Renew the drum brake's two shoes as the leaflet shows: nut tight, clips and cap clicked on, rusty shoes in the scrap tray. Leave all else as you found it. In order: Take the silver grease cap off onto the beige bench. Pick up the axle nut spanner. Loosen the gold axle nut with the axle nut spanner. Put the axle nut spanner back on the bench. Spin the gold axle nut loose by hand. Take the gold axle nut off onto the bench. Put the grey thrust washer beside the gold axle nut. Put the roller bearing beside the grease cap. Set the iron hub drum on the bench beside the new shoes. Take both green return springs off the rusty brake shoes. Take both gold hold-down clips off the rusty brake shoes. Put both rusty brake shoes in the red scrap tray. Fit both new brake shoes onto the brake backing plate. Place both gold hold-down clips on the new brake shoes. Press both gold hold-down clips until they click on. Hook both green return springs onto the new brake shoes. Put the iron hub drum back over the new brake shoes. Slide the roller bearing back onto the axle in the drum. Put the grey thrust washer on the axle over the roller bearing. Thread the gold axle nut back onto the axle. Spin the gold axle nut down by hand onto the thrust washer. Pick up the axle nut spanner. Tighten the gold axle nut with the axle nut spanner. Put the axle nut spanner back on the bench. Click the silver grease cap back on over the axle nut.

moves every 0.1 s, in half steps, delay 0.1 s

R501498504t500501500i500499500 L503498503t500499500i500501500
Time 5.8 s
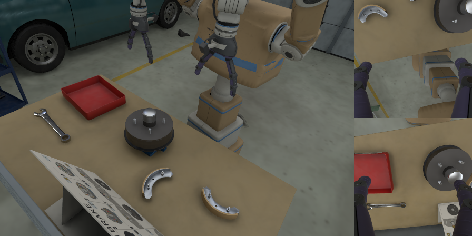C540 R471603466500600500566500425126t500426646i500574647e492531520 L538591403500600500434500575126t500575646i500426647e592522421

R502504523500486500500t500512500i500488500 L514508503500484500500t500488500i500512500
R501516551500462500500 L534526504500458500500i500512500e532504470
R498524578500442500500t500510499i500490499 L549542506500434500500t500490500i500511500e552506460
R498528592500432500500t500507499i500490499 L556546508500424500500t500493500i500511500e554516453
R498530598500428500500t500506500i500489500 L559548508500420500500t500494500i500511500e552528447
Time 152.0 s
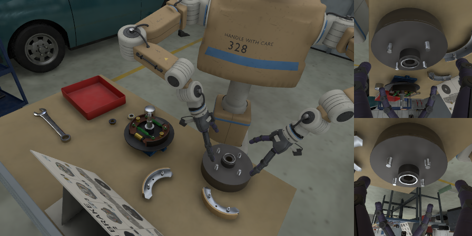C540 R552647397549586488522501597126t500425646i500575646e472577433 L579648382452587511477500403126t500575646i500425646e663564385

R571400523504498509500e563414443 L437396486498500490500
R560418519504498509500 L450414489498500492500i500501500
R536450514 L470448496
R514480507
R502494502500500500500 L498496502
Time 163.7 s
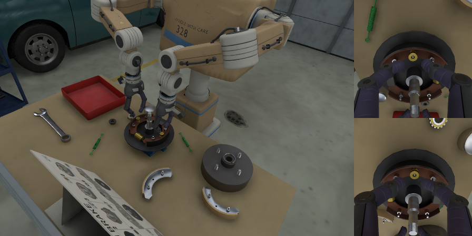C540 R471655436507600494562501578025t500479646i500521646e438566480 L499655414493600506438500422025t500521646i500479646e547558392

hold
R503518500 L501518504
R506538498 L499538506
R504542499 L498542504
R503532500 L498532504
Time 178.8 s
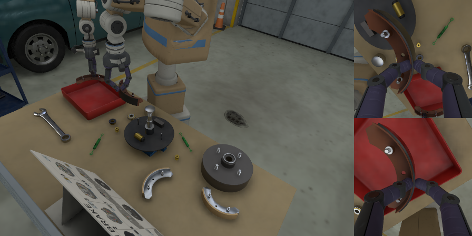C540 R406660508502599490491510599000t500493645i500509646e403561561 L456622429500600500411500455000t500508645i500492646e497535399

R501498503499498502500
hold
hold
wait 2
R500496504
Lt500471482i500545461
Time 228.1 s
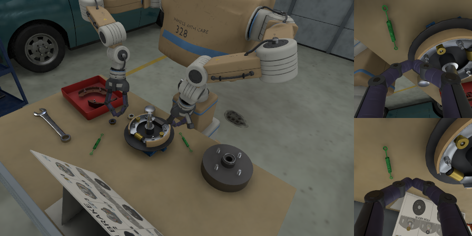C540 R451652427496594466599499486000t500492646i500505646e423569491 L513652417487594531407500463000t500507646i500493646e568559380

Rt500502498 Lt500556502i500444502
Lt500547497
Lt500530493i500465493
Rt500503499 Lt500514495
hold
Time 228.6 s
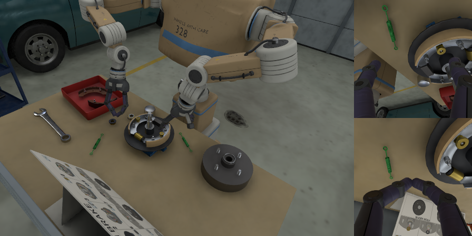C540 R451652427496594466599499486000t500491645i500505646e423569491 L513652417487594531407500463117t500569648i500435650e568559380

Lt500502499
Rt500501500i500499500
Rt500487505i500514505 Lt500499500
Rt500466508i500536508
Rt500447503i500556503
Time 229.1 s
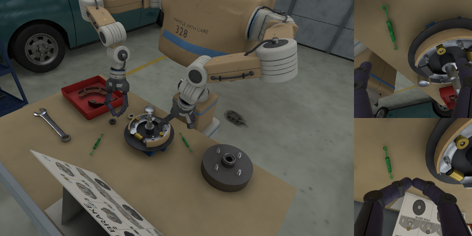C540 R451652427496594466599499486003t500488647i500508648e423569491 L513652417487594531407500463126t500575646i500426647e568559380

Rt500449496i500555496
Rt500470494i500537493
Rt500485494i500518494
Rt500494497i500506497
hold
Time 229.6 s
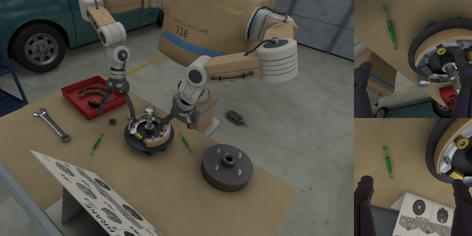C540 R451652427496594466599499486126t500427647i500573648e423569491 L513652417487594531407500463126t500574646i500426647e568559380

R498498501t500509500i500491499 L504498502t500491501i500509500
R490500497t500514500i500488499 L511500504t500487500i500512500
R484502495t500512500i500490499 L519504505t500489500i500511500
R480502493t500508499i500490499 L525506506t500492499i500510499
R480502493t500506500i500488500 L525506506t500494500i500510500
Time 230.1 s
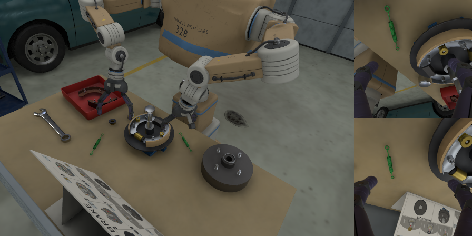C540 R449652426496594466599500486109t500437646i500563647e423570491 L515652417487594531407500463108t500562646i500438647e570560380

R481502492t500505500i500488500 L525504506t500495500i500510500
R480502493t500506500i500487499 L523504507t500495500i500511500
R480502493t500507500i500488495 L522506506t500494500i500511498
R480502493498500501500t500508500i500487489 L522508506t500492500i500511493
R480502493t500508500i500487486 L522510506t500492500i500512487
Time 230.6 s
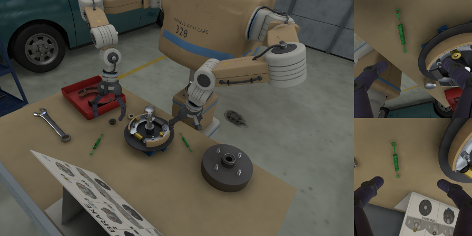C540 R443654424496594466599499486076t500448646i500541643e422570492 L521655418487594531407500463079t500552646i500456646e575561378

R481502495t500508497i500489489 L521510504t500492497i500512486e508500497
R480502493t500508493i500490494 L519514505t500492494i500510491e505506496
R480502493t500508490i500491498 L516516505t500492491i500510496e505514496
R480504493t500512487i500495500 L516520505t500489488i500509499e506520498
R482504493t500511490i500495500 L512522503t500490490i500506499e500516500
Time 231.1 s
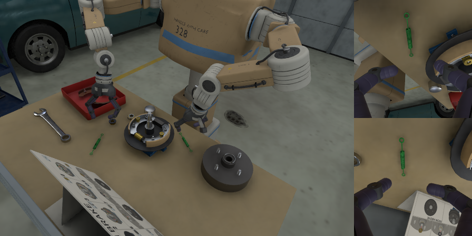C540 R438655422495594466599500486048t500461639i500525630e422571492 L526658419487594531407500463050t500539640i500472631e577563378

R484506495t500508495i500496500 L508524501t500492494i500505500
R484510495t500506499 L505526504t500495498
R484512495t500505500i500498500 L502526503t500495499
R486514495t500507500 L501526502500500500500t500495500
R488518497t500504499i500498499 L501526502i500501499
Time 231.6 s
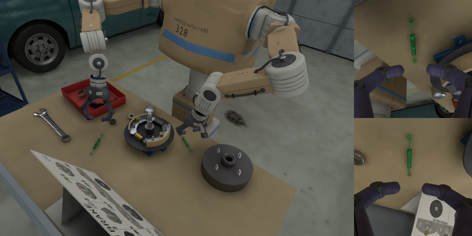C540 R434658420495594466599500486029t500475630i500520630e423572492 L527665420487594532407500463029t500526630i500480631e577568378

R492522499t500501500i500499500 L502526503t500496499i500505498
R494524499t500500499i500498499 L501526502t500500499i500501500
R498524501t500501501i500500501 L501526502t500498499i500504499
R501524502t500502500i500498500 L501526502t500500501i500499500
R500526503i500501501 L501520502t500498501i500498501
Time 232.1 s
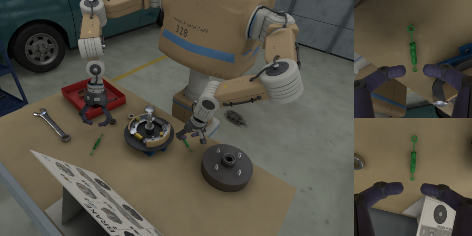C540 R431664418495594466599500486023t500479630i500518630e424576491 L527673419488594532407500463022t500522629i500483630e576573379

R501526502t500501500 L501510502
R501524502
R502524503
R501524502
R502526503
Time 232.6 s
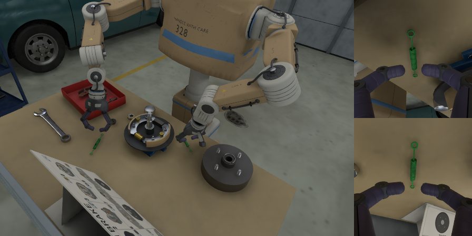C540 R431671418495594466599500486022t500480630i500519631e426580490 L527676419487594532407500463022t500520630i500481631e575575379

R501522504
hold
hold
R501496502
hold
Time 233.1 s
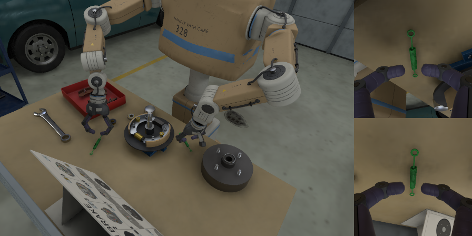C540 R431676419495594466599500486022t500480630i500519631e427583490 L527676419487594532407500463022t500520630i500481631e575575379

R501506502 L501508502
R502532503 L503534500500496500500
R504550505500502500500 L502550499500494500500
R501544504 L502544499
R500526503 L501528502
R502510503
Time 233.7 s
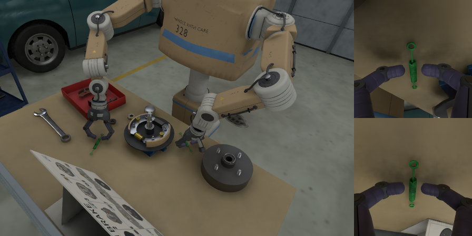C540 R431685419495594466599500485022t500480630i500519631e430589489 L528685419487594532408500460022t500520630i500481631e575582381

hold
R501498504
hold
Rt500505500i500495500 Lt500495500i500505500
hold
Rt500504500i500495500 L501498502t500496500i500505500
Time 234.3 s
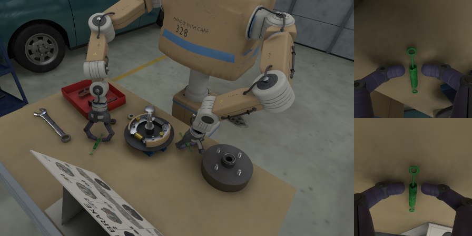C540 R431686419495594466599500485020t500481630i500518631e431589489 L528686419487594531408500460020t500519630i500482631e575582381

Rt500503500i500495500 Lt500497500i500505500
Ri500495500 Lt500497500i500505500
Rt500503500i500495500 Lt500497500i500505500
Rt500502498i500494497 Lt500500499i500503498
Rt500508494i500486490 Lt500494495i500512492
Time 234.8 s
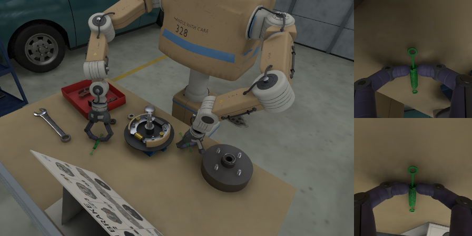C540 R431686419495594466599500485008t500486630i500511631e431589489 L528686419487594531408500460008t500514631i500488632e575582381

R501498502t500512491i500481486 Lt500488491i500520486
Rt500509495i500486491 Lt500486490i500521484
Rt500504498i500491495 Li500521485
Lt500485491i500522485
hold
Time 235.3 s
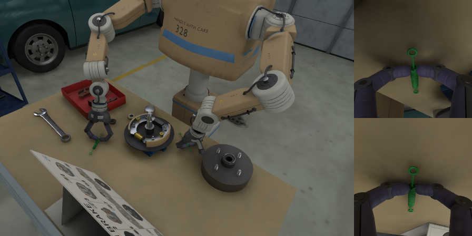C540 R431686419495594466599500485006t500487629i500510630e431589489 L528686419487594531408500460006t500513629i500490630e575582381

Rt500507497i500490495 Li500523484
hold
R501482502
R501444502
R501406502
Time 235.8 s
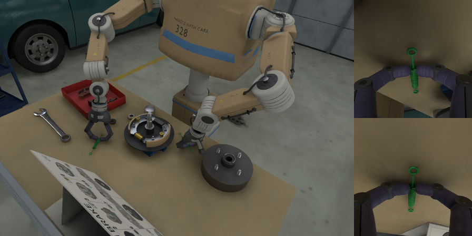C540 R431685419495594466599500485006t500488629i500511630e430589489 L528686419487594531408500460006t500512629i500490630e575582381

R501378502i500488493e466426506
R507374510503494500500t500508495i500485491 L501484502e499488496
R523390523506482501500t500510494i500483489 L501448502e504462489
R545414539506466501500t500511493i500481487 L500412500e509440486
R564454557507448500500t500513492i500479486 L501390502e516428485
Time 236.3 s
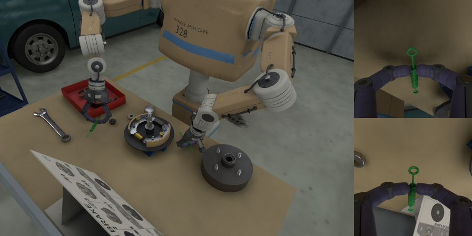C540 R433658420496594466600501490006t500488629i500510630e422572493 L528682419486594531408500460006t500512629i500490630e575579380

R578480569507434500500t500514491i500477484 L490384493500494500500e511422489
R584494574506426498500 L466398476502480499500
R587500577503426498500 L439428456500466497500
R587498577499426496500 L415462439500454497500
R588498566498430494500 L404488440500448500500
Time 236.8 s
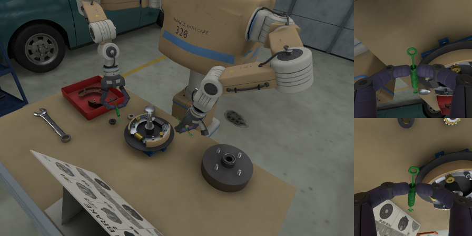C540 R452653437513595473590501543006t500488629i500510630e417567499 L521657414482594529414500448006t500512629i500490630e578563378

R595498545496438495500 L394496453501450502500
R604498511496454495500 L391498483501460502500
R606498467498476497500i500478484e552504420 L392498527500478503500
R596508444t500510494i500483489 L406504554498492501500
R569532452t500507496i500488492 L431518555
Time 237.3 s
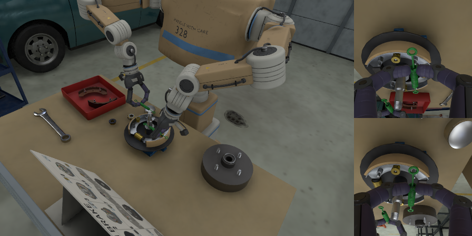C540 R479653441527594479562500579006t500488629i500510630e425569488 L491656408473594522438501422006t500512629i500490630e557566385

R542544473t500508495i500486491 L456524541
R517530489t500510494i500483489 L480516523
Rt500512493i500481487
L501498502
Rt500508495i500486491
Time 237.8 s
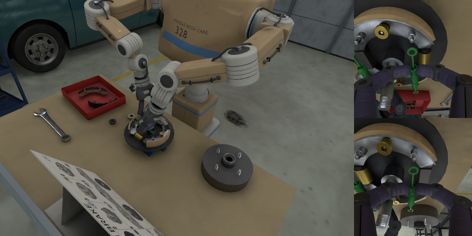C540 R487660436527594479562500579006t500487629i500510630e430574483 L483660415474594522438501421006t500512629i500490630e550569390

Rt500506497i500489493
R500502503500498500500 L501502502
R502514503499496498500 L502514503501502502500
R502522503499496498500 L502522503
R502522503 L503522500501502502500e496510505
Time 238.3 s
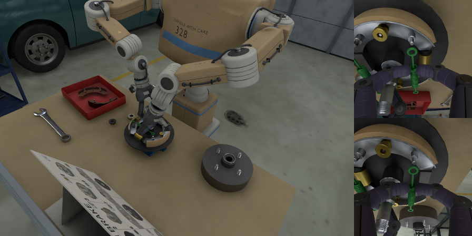C540 R487662436528594479560500580006t500487630i500510631e430575484 L483662415473594522438501422006t500512629i500490630e550570390

R501518502500498500500 L503520500
R501516502 L501516502
R502514503 L502514503
hold
hold
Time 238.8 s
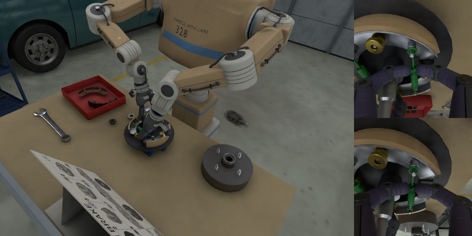C540 R487667436528594479560500580006t500487630i500510630e431579484 L483667414473594523437501422006t500512629i500490630e550573391

hold
R501496502t500504498i500493496 Lt500491495i500515491
Rt500501500i500499500 L503496500t500498499i500503499
Rt500498500i500502500 Lt500502500i500499500
R501496502t500496500i500504500 Lt500504500i500496500
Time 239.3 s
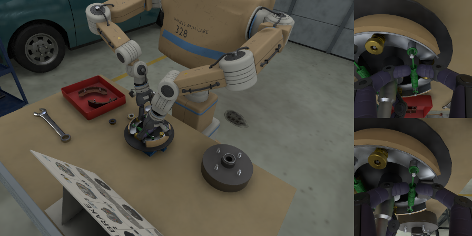C540 R487667436528594479560500580009t500486630i500512631e431579484 L483667414473594523437501422008t500513630i500489631e550573391

Rt500495499i500504499 Lt500505500i500495500
Rt500497500
Rt500499500i500503500 Lt500501500i500497500
R501476502t500501500 L501476502
R500440503t500501500 L501442502
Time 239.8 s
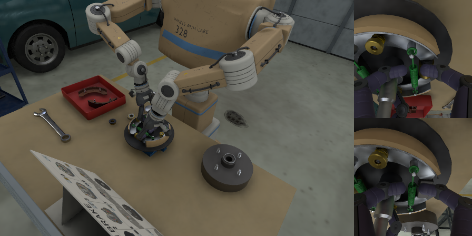C540 R487665436528594479560500580017t500482630i500516631e430578484 L483666414473594523437501422017t500518630i500484631e550572390

R485410504498500497500 L513410497502500503500
R465396507495500494500 L534396492505500506500
R439400509491502489500 L559400482509498511500
R417410510488502484500 L580410476512498516500
R411426512488500481500 L585424476513498517500
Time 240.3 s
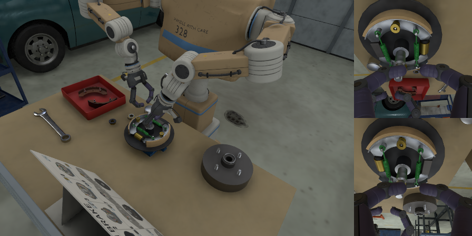C540 R478644437533591474560501580017t500483630i500517631e422567492 L491644412466591526438499421017t500518630i500483631e561562383

R419436512489500483500 L577436476514498515500
R446458509491500489500 L553458484510500510500
R472478503 L527478492506500505500
L507494500
hold
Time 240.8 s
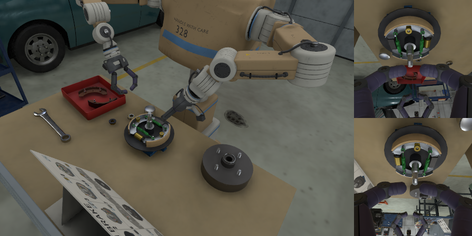C540 R464633439542585468560501580017t500483630i500517631e412563510 L504633407457585532439499421017t500518630i500483631e587558376

hold
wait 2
R502498503
hold
R502498503
hold
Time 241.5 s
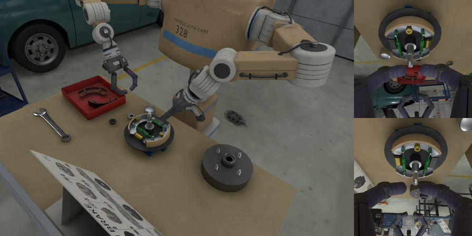C540 R464633439542585468560500580017t500483630i500517631e412563510 L504633407458585532439500421017t500518630i500483631e587558376

hold
Lt500500501i500499500
Lt500508508i500492507
Lt500526517i500474516
Lt500541516i500460516
Lt500542507i500457508
Lt500528500i500469500
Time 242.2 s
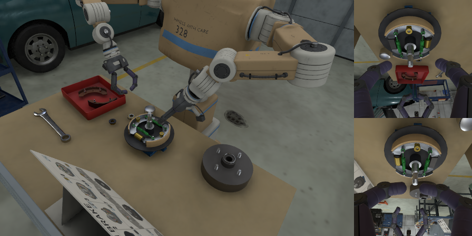C540 R464633439542585468561500580017t500483630i500517631e412563510 L504633407458585532439500421084t500552648i500451648e587558376

Lt500516497i500482497
Li500492498
hold
Lt500501500
Rt500495505i500506505
